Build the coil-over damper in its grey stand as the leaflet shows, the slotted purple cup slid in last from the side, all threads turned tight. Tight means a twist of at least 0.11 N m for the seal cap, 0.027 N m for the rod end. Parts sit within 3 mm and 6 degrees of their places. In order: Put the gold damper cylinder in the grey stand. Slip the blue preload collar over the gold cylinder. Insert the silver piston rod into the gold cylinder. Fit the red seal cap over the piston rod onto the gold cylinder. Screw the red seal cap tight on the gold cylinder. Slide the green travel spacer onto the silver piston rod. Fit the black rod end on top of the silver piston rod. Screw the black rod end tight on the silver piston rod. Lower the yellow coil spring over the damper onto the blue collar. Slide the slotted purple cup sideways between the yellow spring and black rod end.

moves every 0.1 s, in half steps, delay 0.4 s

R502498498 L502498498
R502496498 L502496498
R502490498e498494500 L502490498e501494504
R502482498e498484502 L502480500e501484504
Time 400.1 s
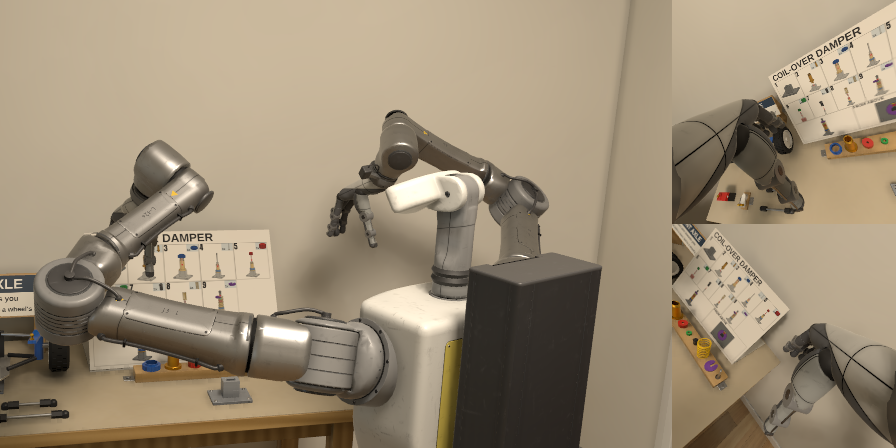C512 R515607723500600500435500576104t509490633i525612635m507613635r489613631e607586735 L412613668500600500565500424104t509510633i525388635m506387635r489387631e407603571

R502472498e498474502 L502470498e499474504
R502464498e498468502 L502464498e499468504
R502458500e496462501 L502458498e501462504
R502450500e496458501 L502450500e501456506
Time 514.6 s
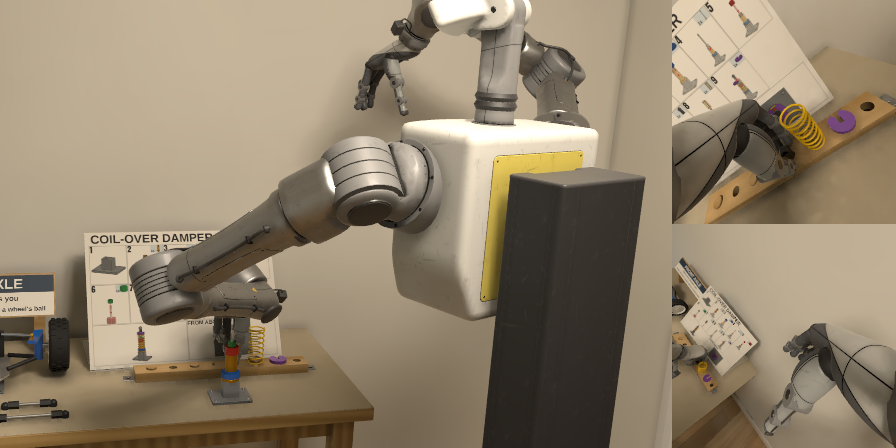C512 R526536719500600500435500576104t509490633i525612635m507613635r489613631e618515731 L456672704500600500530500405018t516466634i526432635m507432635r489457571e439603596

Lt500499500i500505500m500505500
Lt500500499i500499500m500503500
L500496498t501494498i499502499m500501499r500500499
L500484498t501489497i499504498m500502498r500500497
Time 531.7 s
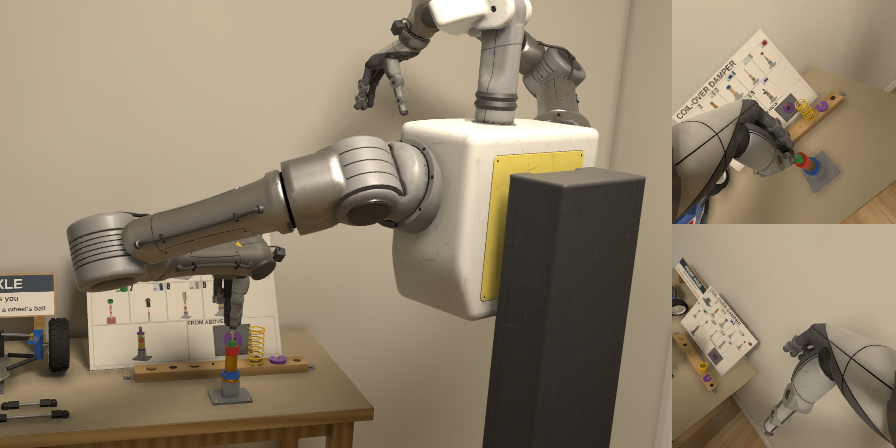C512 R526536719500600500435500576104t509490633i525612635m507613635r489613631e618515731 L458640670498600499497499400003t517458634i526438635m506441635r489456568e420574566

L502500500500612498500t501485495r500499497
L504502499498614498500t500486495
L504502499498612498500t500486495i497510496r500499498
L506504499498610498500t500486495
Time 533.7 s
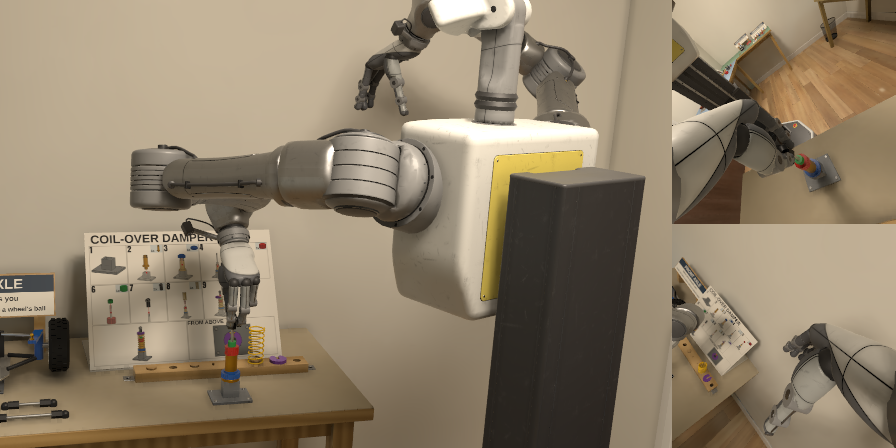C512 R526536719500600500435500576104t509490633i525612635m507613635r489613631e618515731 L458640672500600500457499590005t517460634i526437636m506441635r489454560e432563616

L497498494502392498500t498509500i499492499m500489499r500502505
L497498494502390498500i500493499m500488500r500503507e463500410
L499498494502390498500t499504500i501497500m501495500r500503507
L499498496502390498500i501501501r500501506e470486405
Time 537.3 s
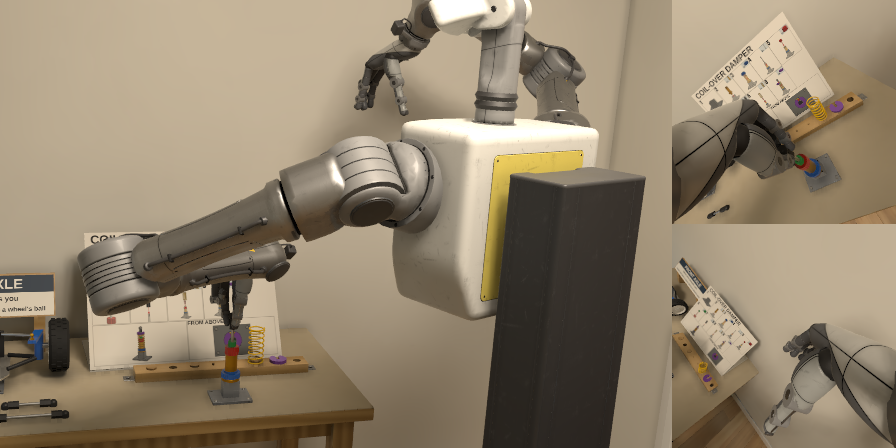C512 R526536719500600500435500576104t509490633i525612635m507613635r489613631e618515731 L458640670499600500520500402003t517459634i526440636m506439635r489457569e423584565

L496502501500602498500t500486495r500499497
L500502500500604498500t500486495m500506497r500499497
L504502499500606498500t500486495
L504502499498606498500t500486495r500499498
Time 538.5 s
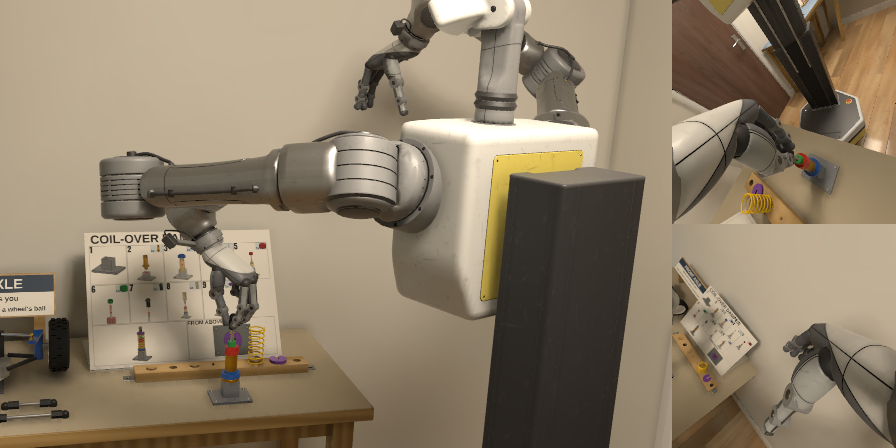C512 R526536719500600500435500576104t509490633i525612635m507613635r489613631e618515731 L458640671500600502409500541003t517459634i526440635m506440635r489453560e425565602

Lt499486495
Lt499486495
L499496496500498500500t499492498i499505498m500503499
L501492496500492500500t500499500i500501500m500501500
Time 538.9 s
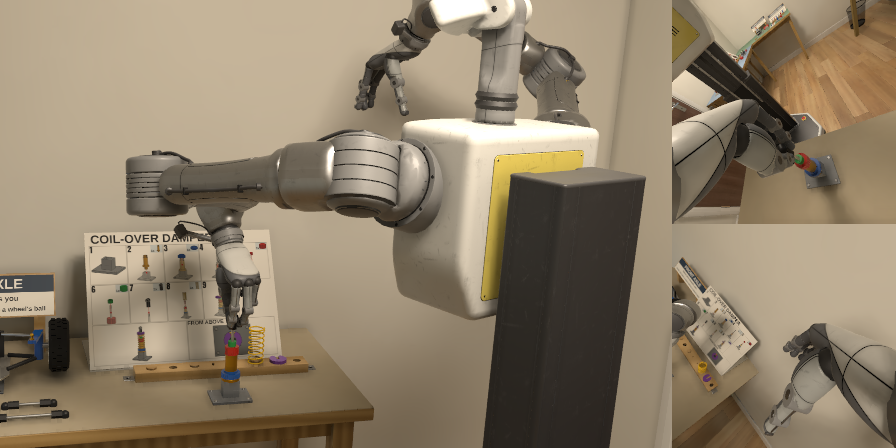C512 R526536719500600500435500576104t509490633i525612635m507613635r489613631e618515731 L458640672500600501446499584003t517459634i526440635m506440635r489453560e431565614

L501492496500484500500t500501500i500499500m500500499
L501494496500476500500m500499500
L499498496500458500500t500500499i499499499m500499499
L499500496500428500500t500501500e477502455
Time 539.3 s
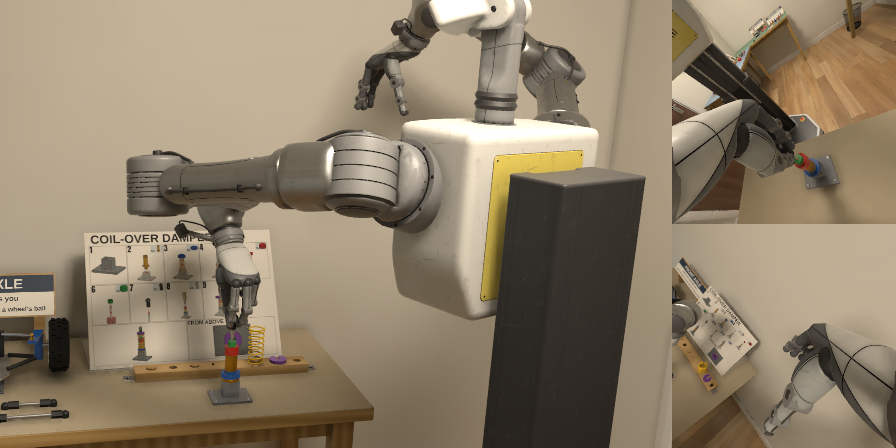C512 R526536719500600500435500576104t509490633i525612635m507613635r489613631e618515731 L458640672500600501445499584004t517459634i527440635m506439635r489453560e431565614

L499498494500406498500t499504500i500496500m500496500
L497496494502396498500t499508500i500491500m500491500r500502505
L497498494502396500500t499507500i499491500m500491500r500503507e467500410
L499498494502396500500i499496500m500496500r500503507
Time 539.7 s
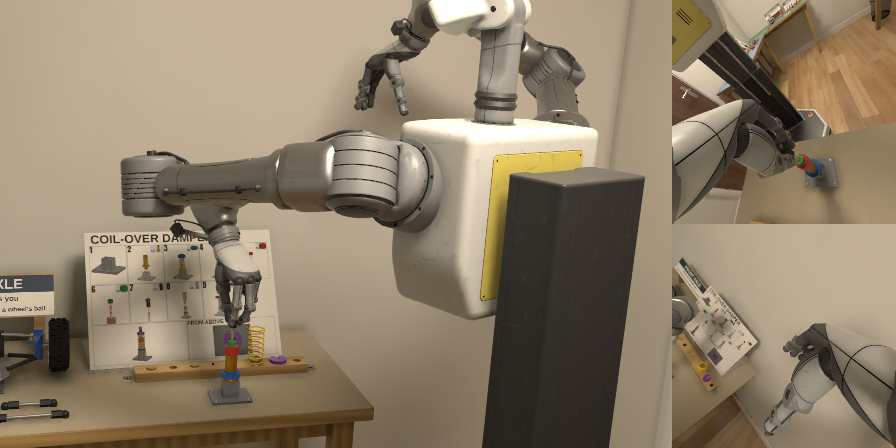C512 R526536719500600500435500576104t509490633i525612635m507613635r489613631e618515731 L458640671499600500426499567007t517461634i526438635m506438635r489453560e428565608

L501498496502396498500r500501506e475486411
L501500496502394498500
L499500496502398500500
L503498495504404499500r500500501e494512430
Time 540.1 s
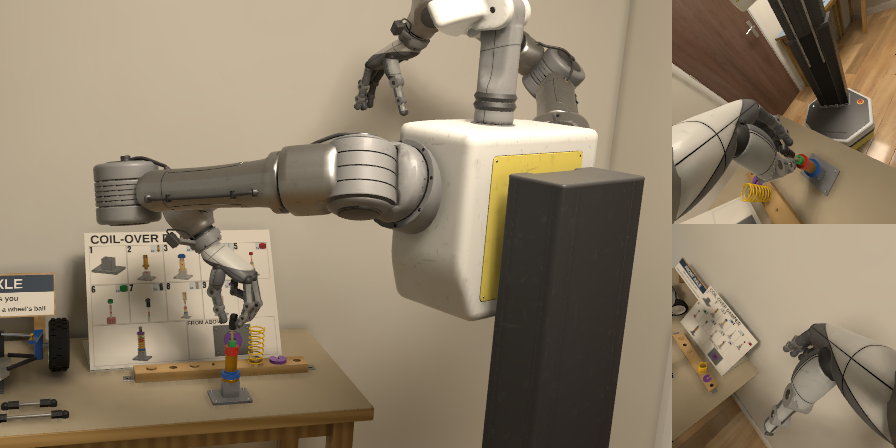C512 R526536719500600500435500576104t509490633i525612635m507613635r489613631e618515731 L457639671499600500400499499023t516468634i526429635m506429634r489456566e421565589

L507498495504408499500r500500501
L507498495504406499500
L508498497504402499500
L506498499504398501500
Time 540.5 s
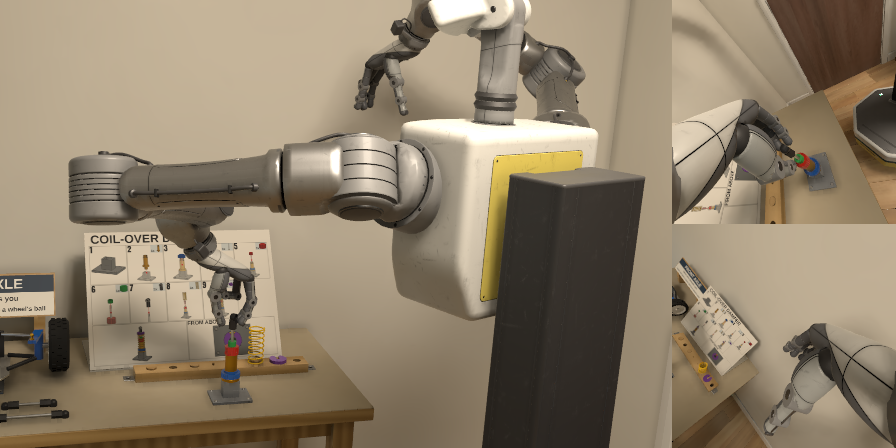C512 R526536719500600500435500576104t509490633i525612635m507613635r489613631e618515731 L457640671499600498422498438023t515469634i525430635m506429635r489456570e418561577

L504498501502396502500
L504498501502396502500
L504500501502396502500
L504500499500394502500
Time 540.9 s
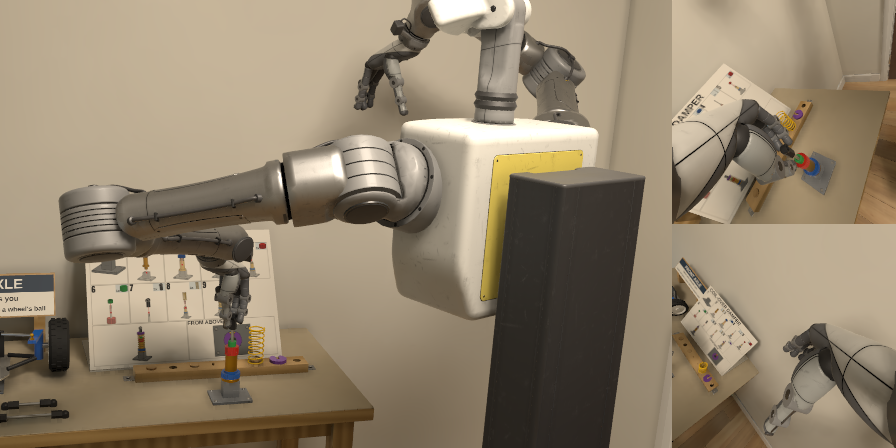C512 R526536719500600500435500576104t509490633i525612635m507613635r489613631e618515731 L458639670501600499488499401023t515469634i525430635m506430635r489456571e421581564

L504498499498402502500
L504496499499438504500
L502498498499476504500
hold
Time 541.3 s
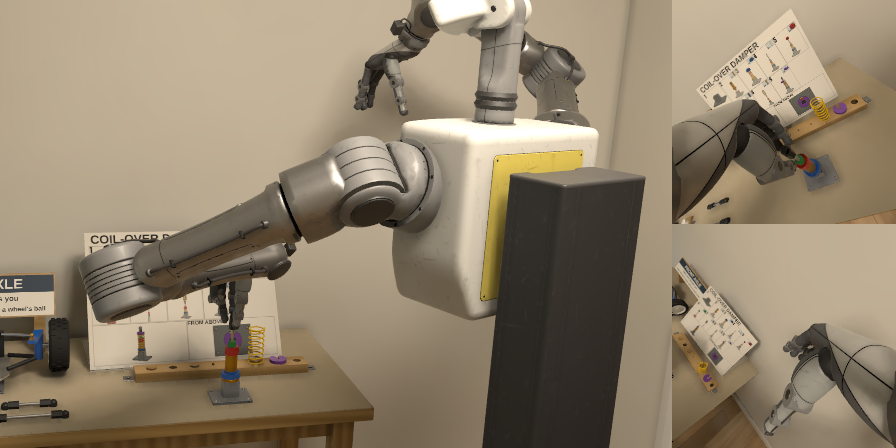C512 R526536719500600500435500576104t509490633i525612635m507613635r489613631e618515731 L458639670502600501560500420023t515469634i525430635m506430635r489456571e431601573

hold
hold
hold
L502498500500502500500t500498500i500503500m500502500
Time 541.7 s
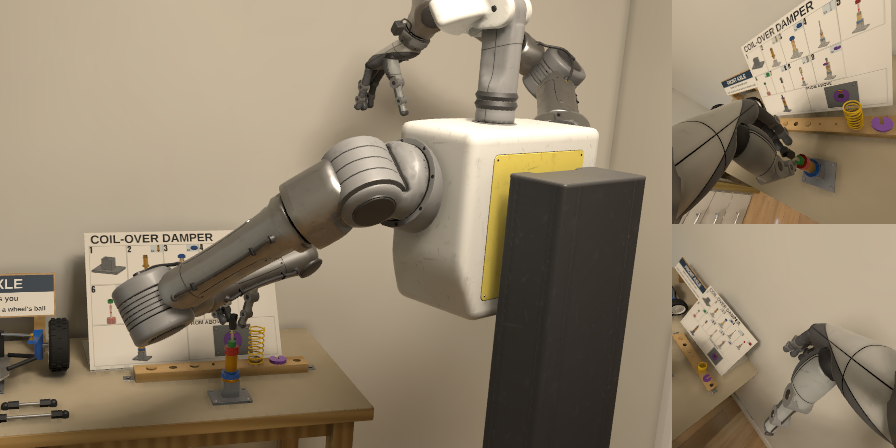C512 R526536719500600500435500576104t509490633i525612635m507613635r489613631e618515731 L459639670500600501585500447023t515469634i525430635m506430635r489456571e437607581

L502500500500504500500t501496500i500504500m500504500
L502500500500508500500i500504500
L502500498500508500500t500497500i500504500m500504500
L500498498500512500500t500497500i500504500m500504500
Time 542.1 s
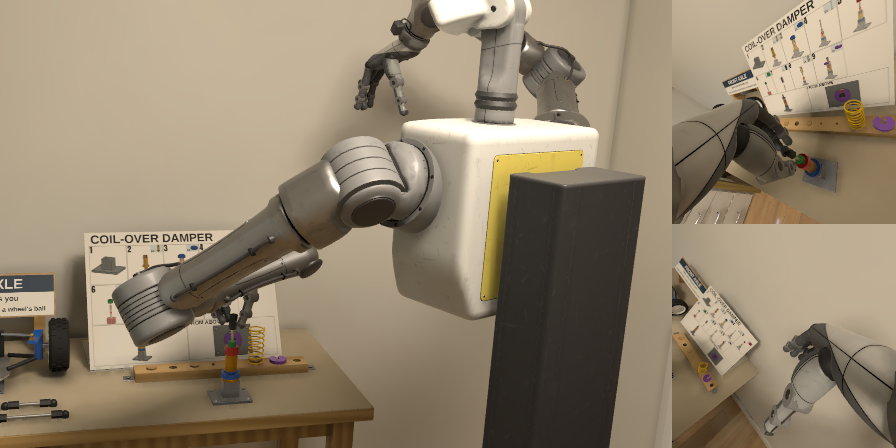C512 R526536719500600500435500576104t509490633i525612635m507613635r489613631e618515731 L459639670500600500585500447023t515469634i525430635m506430635r489456571e437606581

L500498498500520500500i500505500
L500498498500544500500t500497500i500505500m500504500
L499500496500578500500t500497501i500505500m500504501
L499500496502602500500t500501501i500505500
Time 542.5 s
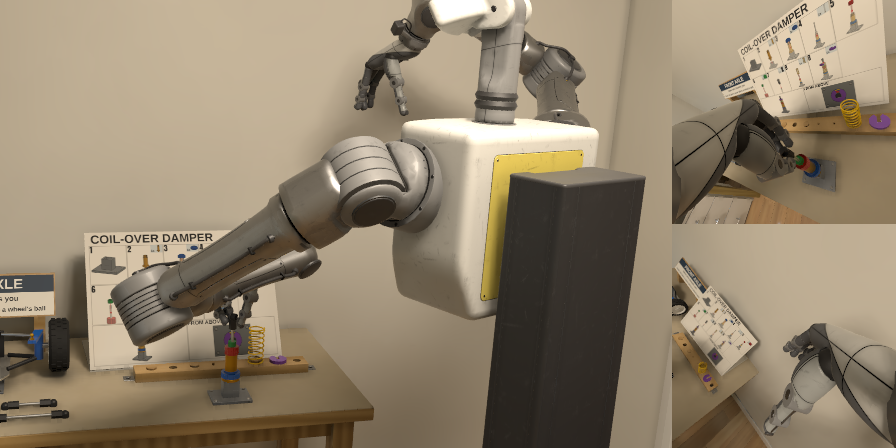C512 R526536719500600500435500576104t509490633i525612635m507613635r489613631e618515731 L459640671500600500582500443015t516465634i525434635m506434635r489456571e436606580

L499502494502612498500t500497499i500502499m500500499
L497502496500612498500t501489496i499503498m500502497r500500497
L498502498502612498500t502482493i498505497m500505496
L496500501502612498500t501484494i498506497m500507497r500500497
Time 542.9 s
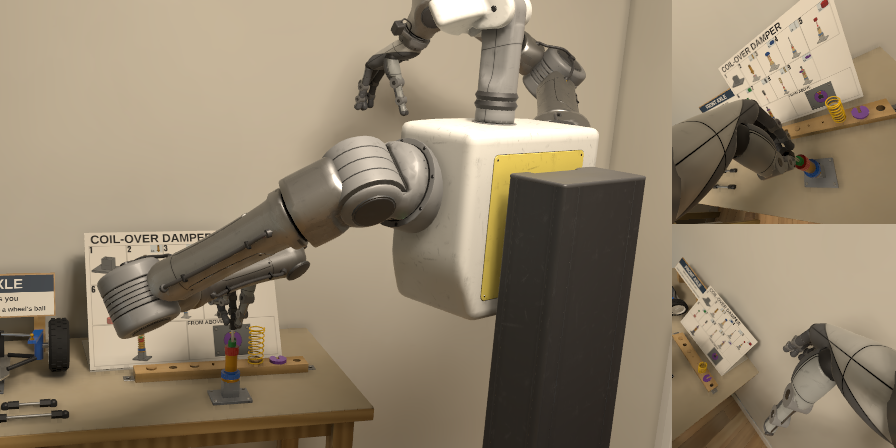C512 R526536719500600500435500576104t509490633i525612635m507613635r489613631e618515731 L459640671499600499551500414008t516463635i526440636m506438636r489456571e428596569

L494500501500610498500t501486495i499508497m500508497r500500497
L494500501500608498500t501486495r500500497
L498500500500610498500t501486496r500500497
L502500500499614496500t501486495i498506498r500499497
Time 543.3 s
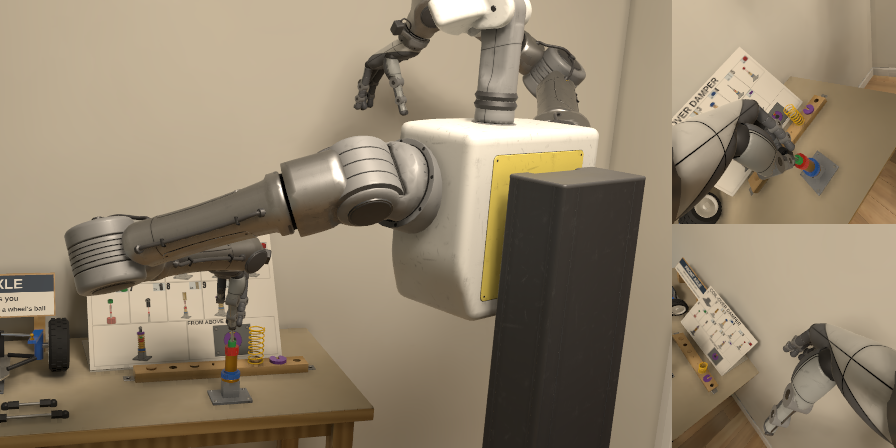C512 R526536719500600500435500576104t509490633i525612635m507613635r489613631e618515731 L459641670499600499472499404005t517460633i525441635m507438634r489456569e419573566

L504500501497614496500t501486495r500499497
L504502501498614498500t501486495r500499497
L504504501498612500500t501486496
L504502499496612503500t501486496r500499498
